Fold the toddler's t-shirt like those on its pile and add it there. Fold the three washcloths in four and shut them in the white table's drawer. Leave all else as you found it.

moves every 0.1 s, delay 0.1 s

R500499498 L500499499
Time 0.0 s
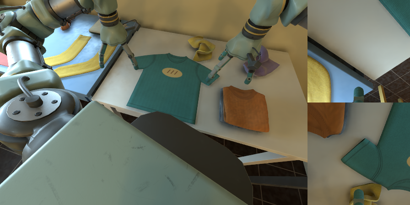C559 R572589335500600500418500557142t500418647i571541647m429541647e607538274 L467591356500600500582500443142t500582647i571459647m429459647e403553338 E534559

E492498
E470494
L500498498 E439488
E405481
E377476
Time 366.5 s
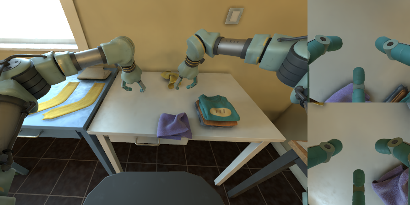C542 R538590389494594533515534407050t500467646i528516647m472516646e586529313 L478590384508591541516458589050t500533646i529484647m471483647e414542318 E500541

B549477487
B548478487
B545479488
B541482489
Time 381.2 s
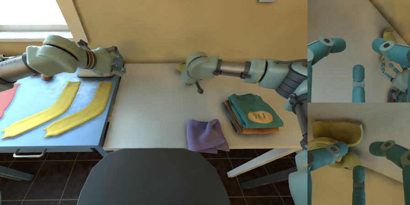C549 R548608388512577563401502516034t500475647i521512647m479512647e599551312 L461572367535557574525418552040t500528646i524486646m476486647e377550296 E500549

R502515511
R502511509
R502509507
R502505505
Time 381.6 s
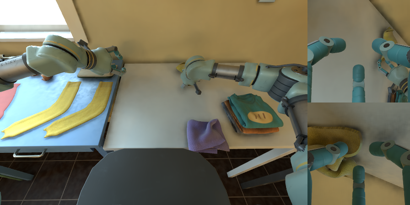C549 R548614392512577563401502516034t500475647i521512647m479512647e597555313 L461572367535557574525418552040t500528646i524486646m476486647e377550295 E500549

R501504503500500501500
hold
hold
hold
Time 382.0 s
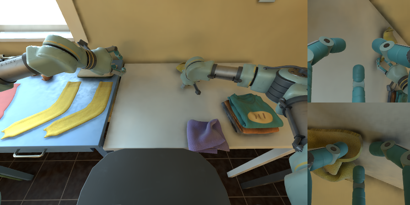C549 R549615393511577563401502516034t500475647i521512647m479512647e597557313 L461572367535557574525418552040t500528646i524486646m476486647e377550295 E500549

hold
R501499500t500502499i497498499m503498499
R501500500t500506498i492496497m507496497
R501500501t500501500i498499500m501499500
R501500501t500504499i495497498m505497498
R501500501t500500501i500500501m500500501
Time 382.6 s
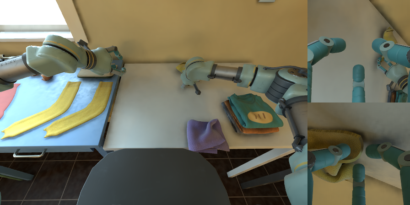C549 R549616394511577563401502516026t500478646i517510646m482510645e597557313 L461572367535557574525418552040t500528646i524486646m476486647e377550295 E500549

R501500501t500501500i499499500m501499500
R501500501t500504499i494497498m505497498
R501499501t500503501i498499501m502499501
R501499501t500503501
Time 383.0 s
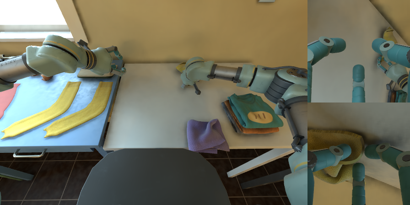C549 R549616394511577563401502516019t500481645i514508645m485508645e597557313 L461572367535557574525418552040t500528646i524486646m476486647e377550295 E500549

R501499501t500502501i499499502m501500502
R501500501t500502500i500500501m501500500
R501500501t500504498i494497497m505497497
R501501503t500509496i488493493m511493494
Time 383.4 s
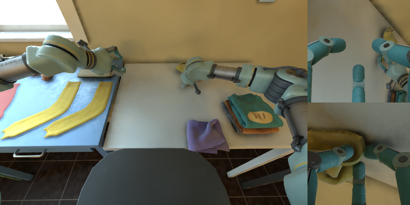C549 R549616395511577563401502516016t500484646i513508647m486508646e596558313 L461572367535557574525418552040t500528646i524486646m476486647e377550295 E500549

R502502504t500513494i484491490m515491491
Rt500510496i488493493m512493494
R501500501
Rt500508496
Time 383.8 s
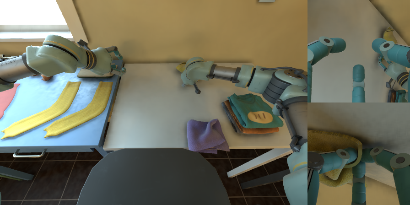C549 R550617396511577563401502516004t500489644i507505644m492505643e596558314 L461572367535557574525418552040t500528646i524486646m476486647e377550295 E500549

Ri489493493m510494494
Rt500509496
hold
hold
Rm511493494
Ri488492493
hold
Rt500509495m511493493
Rt500510495
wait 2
R500495498500498498500
R500491498500496497500
R500485497500493494500
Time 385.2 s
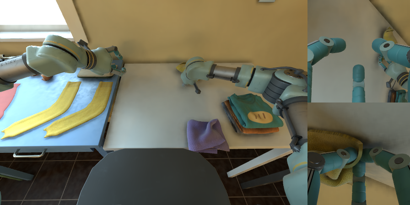C549 R550617396511577563401503514003t500489645i507505644m493505644e596558314 L461572367535557574525418552040t500528646i524486646m476486647e377550295 E500549

R500481496500490493500
R499476495500488491500
R499473494500486489500
R499469493500485488500
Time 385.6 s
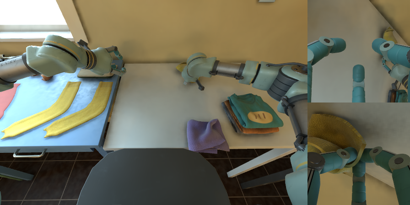C549 R550611396511576565401512503003t500489645i507505644m493505644e597555313 L461572367535557574525418552040t500528646i524486646m476486647e377550295 E500549

R499467493500484488500
R496465491501484487500
R494463489502483486500
R491462485503483486500
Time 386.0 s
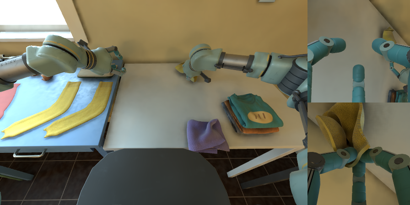C549 R549600393509574567405526484003t500489645i506505644m493505644e599548312 L461572367535557574525418552040t500528646i524486646m476486647e377550295 E500549

R489460483503482486500
R486458480503482486500e501471495
R485457479503482485500e499469495
R483456477503483485500e498470495
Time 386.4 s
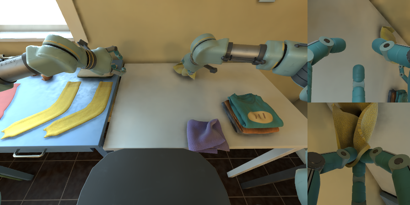C549 R544586388507570571416543466003t500489645i506505644m493505644e601539310 L461572367535557574525418552040t500528646i524486646m476486647e377550295 E500549

R482455476503483485500
R482455475502483486500
R483455475502483486500
R484454475503483486500
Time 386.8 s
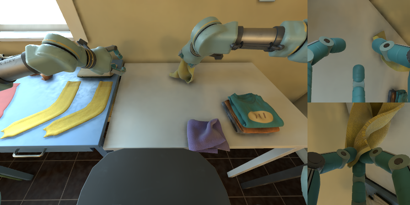C549 R538570380504567575433557452002t500489645i506505644m493505644e600528308 L461571367535557574525418552040t500528646i524486646m476486647e377550296 E500549

R484454475504483485500m511493493
R486454475504483484500
R486454474505484484500
R487453474505485484500
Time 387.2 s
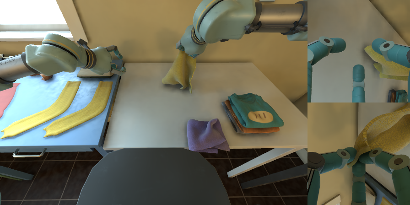C549 R533555372500563578456570444002t500489645i505505644m493504644e600518305 L461572367535557574525418552040t500528646i524486646m476486647e377550296 E500549

R487452473506485485500
R488452472506485484500
R488453471506485484500
R489457473505486485500
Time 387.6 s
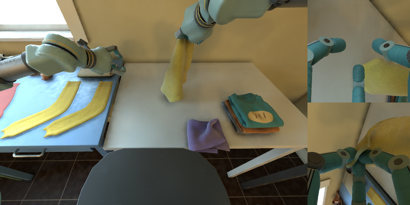C549 R528539363497558582481580443002t500489645i505505644m493504644e598507300 L461572367535557574525418552040t500528646i524486646m476486647e378550296 E500549

R490461476505488487500
R492469481504491490500
R495477486503493493500
R498487492
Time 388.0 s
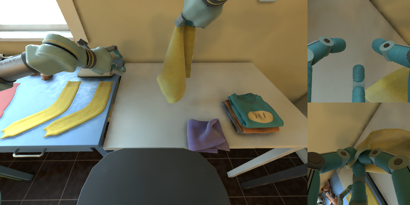C549 R524526356494554584501584446002t500489645i505505644m493504644e597499295 L461572367535557574525418552040t500528646i524486646m476486647e378550296 E500549

R500493496
hold
hold
hold
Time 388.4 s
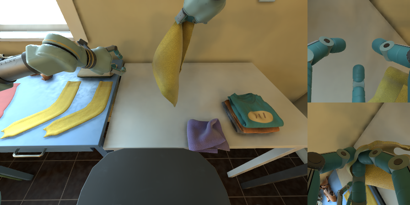C549 R524524355493553584504585447002t500489645i505506644m493504644e597497293 L461572367535557574525418552040t500528646i524486646m476486647e377550296 E500549

hold
hold
hold
hold
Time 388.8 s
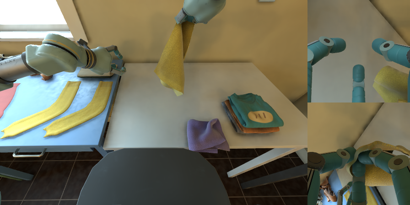C549 R524524355493553584504585447002t500489645i505506644m493504644e597497293 L461572367535557574525418552040t500528646i524486646m476486647e378550296 E500549

hold
hold
hold
hold
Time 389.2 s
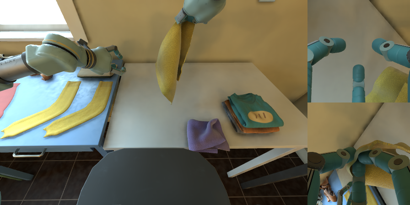C549 R524524355493553584504585447002t500489645i505506644m493504644e597497293 L461572367535557574525418552040t500528646i524486646m476486647e378550296 E500549

hold
hold
hold
hold
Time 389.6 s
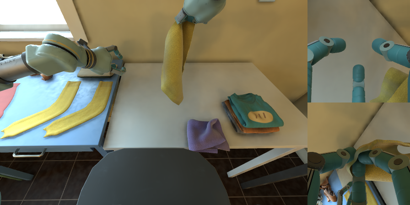C549 R524524355493553584504585447002t500489645i505506644m493504644e597497293 L461572367535557574525418552040t500528646i524486646m476486647e378550296 E500549

hold
hold
hold
hold
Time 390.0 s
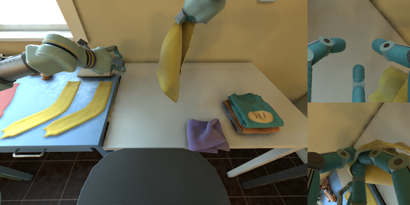C549 R524524355493553584504585447002t500489645i505505644m493504644e597497293 L461572367535557574525418552040t500528646i524486646m476486647e378550296 E500549

hold
hold
hold
hold
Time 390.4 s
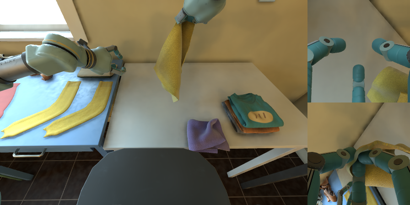C549 R524524355493553584504585447002t500489645i505506644m493504644e597497293 L461572367535557574525418552040t500528646i524486646m476486647e378550296 E500549

hold
hold
hold
hold
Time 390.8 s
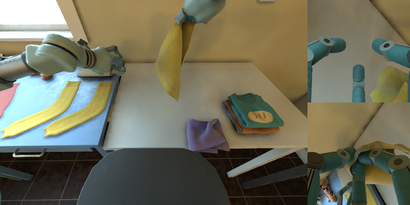C549 R524524355493553584504585447002t500489645i505506644m493504644e597497293 L461572367535557574525418552040t500528646i524486646m476486647e378550296 E500549

hold
hold
hold
hold
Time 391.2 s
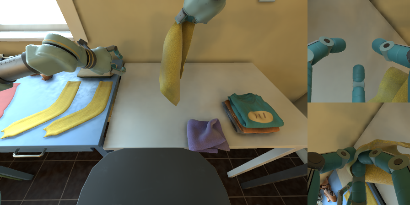C549 R524524355493553584504585447002t500489645i505505644m493504644e597497293 L461572367535557574525418552040t500528646i524486646m476486647e378550296 E500549

hold
hold
hold
hold
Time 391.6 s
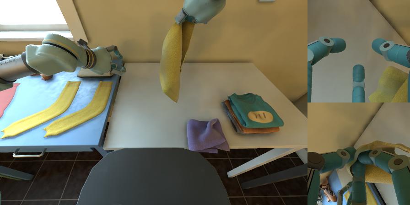C549 R524524355493553584504585447002t500489645i505506644m493504644e597497293 L461572367535557574525418552040t500528646i524486646m476486647e378550296 E500549

hold
hold
hold
hold
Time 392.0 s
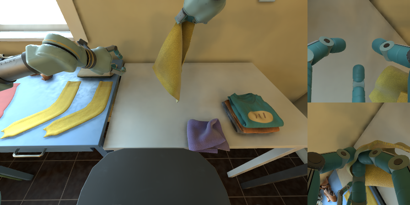C549 R524524355493553584504585447002t500489645i505506644m493504644e597497293 L461572367535557574525418552040t500528646i524486646m476486647e378550296 E500549

hold
hold
hold
hold
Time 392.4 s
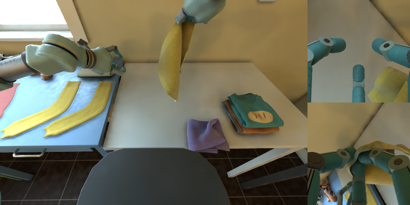C549 R524524355493553584504585447002t500489645i505506644m493504644e597497293 L461572367535557574525418552040t500528646i524486646m476486647e378550296 E500549

hold
hold
hold
hold
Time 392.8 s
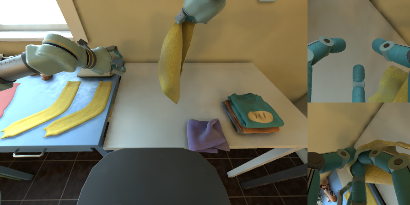C549 R524524355493553584504585447002t500489645i505506644m493504644e597497293 L461572367535557574525418552040t500528646i524486646m476486647e378550296 E500549

hold
hold
hold
hold
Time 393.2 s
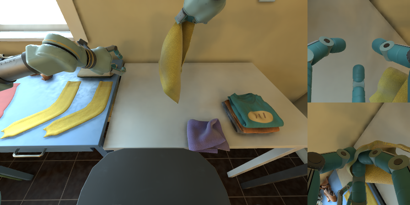C549 R524524355493553584504585447002t500489645i505506644m493504644e597497293 L461572367535557574525418552040t500528646i524486646m476486647e378550296 E500549

hold
hold
hold
hold
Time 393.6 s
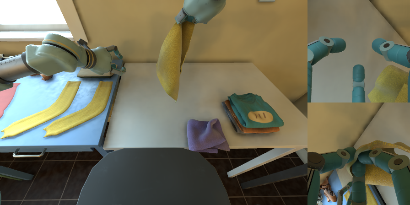C549 R524524355493553584504585447002t500489645i505506644m493504644e597497293 L461572367535557574525418552040t500528646i524486646m476486647e378550296 E500549

hold
hold
hold
hold
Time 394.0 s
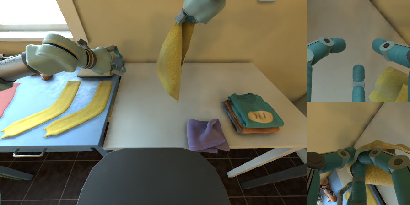C549 R524524355493553584504585447002t500489645i505506644m493504644e597497293 L461572367535557574525418552040t500528646i524486646m476486647e378550296 E500549

hold
hold
hold
hold
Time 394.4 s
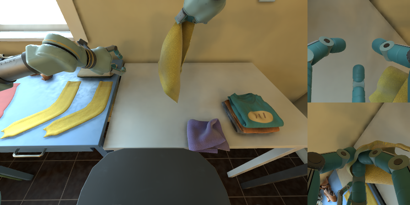C549 R524524355493553584504585447002t500489645i505506644m493504644e597497293 L461572367535557574525418552040t500528646i524486646m476486647e378550296 E500549

hold
hold
hold
hold
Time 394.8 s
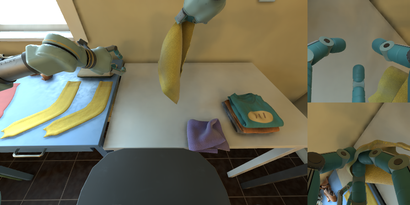C549 R524524355493553584504585447002t500489645i505505644m493504644e597497293 L461572367535557574525418552040t500528646i524486646m476486647e378550296 E500549

hold
hold
hold
hold
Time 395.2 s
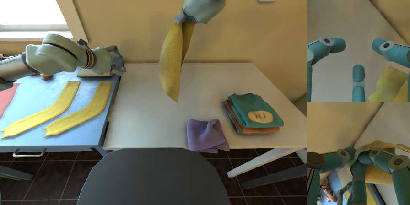C549 R524524355493553584504585447002t500489645i505506644m493504644e597497293 L461572367535557574525418552040t500528646i524486646m476486647e378550296 E500549

hold
hold
hold
hold
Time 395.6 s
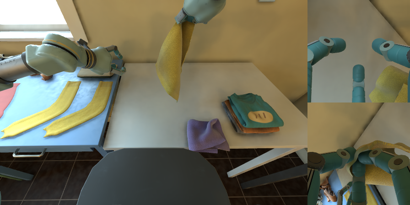C549 R524524355493553584504585447002t500489645i505506644m493504644e597497293 L461572367535557574525418552040t500528646i524486646m476486647e378550296 E500549

hold
hold
hold
hold
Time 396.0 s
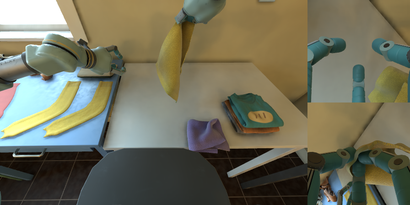C549 R524524355493553584504585447002t500489645i505506644m493504644e597497293 L461572367535557574525418552040t500528646i524486646m476486647e378550296 E500549

hold
hold
hold
hold
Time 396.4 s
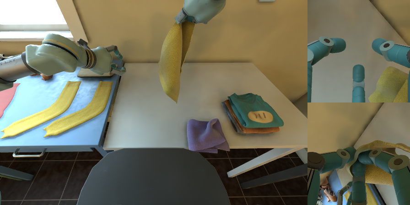C549 R524524355493553584504585447002t500489645i505506644m493504644e597497293 L461572367535557574525418552040t500528646i524486646m476486647e378550296 E500549

hold
hold
hold
hold
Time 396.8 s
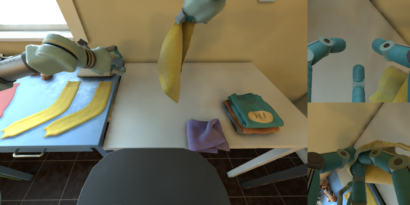C549 R524524355493553584504585447002t500489645i505506644m493504644e597497293 L461572367535557574525418552040t500528646i524486646m476486647e378550296 E500549

hold
hold
hold
hold
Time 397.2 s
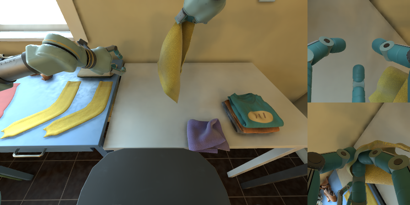C549 R524524355493553584504585447002t500489645i505506644m493504644e597497293 L461572367535557574525418552040t500528646i524486646m476486647e378550296 E500549

hold
hold
hold
hold
